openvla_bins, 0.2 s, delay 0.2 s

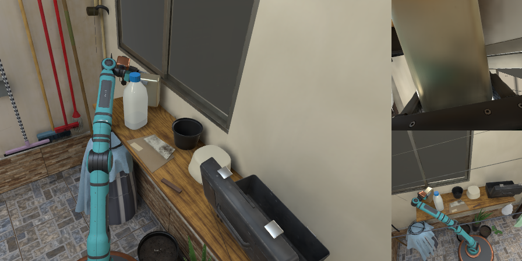R -285 -301 1561, 95 27 14, 6 -60 80, 85. Camera 2133, 11 -79 -60

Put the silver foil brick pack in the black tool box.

129 106 108 135 108 109 183
